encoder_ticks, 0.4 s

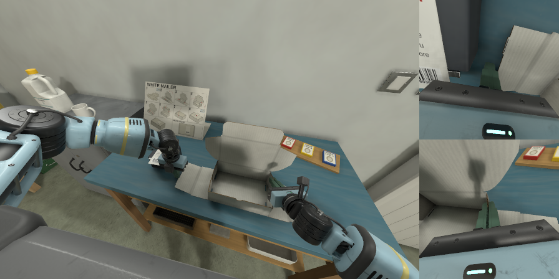R joints 45 47 -60 120 -10 -51 68, 513 -173 61, 88 24 -42, 26 -97 0, 2. L joints 109 40 -120 95 -90 61 -130, 488 242 17, 0 -1 -100, -8 -100 1, 0. Torso joints 475. Base. Camera 145 17 564, 74 15 -66, 20 -98 0
2560,2588,1364,3409,1937,1467,2816,2,3293,2502,682,3125,1026,2741,564,0,475,0,0,2048

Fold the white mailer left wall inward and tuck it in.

2562,2580,1356,3384,1943,1478,2812,0,3314,2479,700,3141,1038,2770,597,0,475,0,0,2048
